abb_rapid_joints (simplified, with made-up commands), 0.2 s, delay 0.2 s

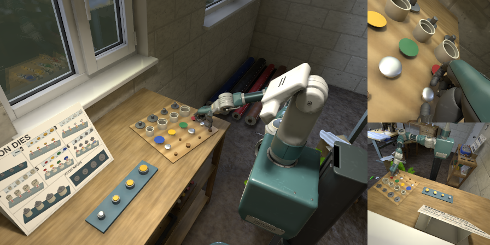R joints 78 98 -102 114 -129 39 -130, 424 -453 16, 0 0 -100, 97 -25 0, 20, tips 17 22 107, 17 71 107, 7 44 74, -10 40 66, -21 39 60. Torso joints 635. Base. Camera 118 525 889, 30 -70 -65, -90 -44 6
MoveAbsJ [78.3,98.1,-102.0,113.7,-128.8,39.4,-129.7], v10, fine, tool0;
g_MoveTo 20.4;
Set_thumb [17.1,22.2,106.6];
Set_index [17.0,71.5,107.4];
Set_middle [6.5,43.7,73.8];
Set_ring [-9.9,40.1,66.0];
Set_little [-21.1,39.0,59.9];
Set_torso [634.9];
Set_base [0.0,0.0,0.0];

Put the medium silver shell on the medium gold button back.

MoveAbsJ [78.3,98.1,-102.0,113.7,-128.9,39.3,-129.7], v10, fine, tool0;
g_MoveTo 12.9;
Set_thumb [17.1,27.2,106.6];
Set_index [17.0,66.5,108.4];
Set_middle [6.5,43.7,74.0];
Set_ring [-9.9,40.0,65.6];
Set_little [-21.6,39.1,59.4];
Set_base [0.0,-0.1,0.0];
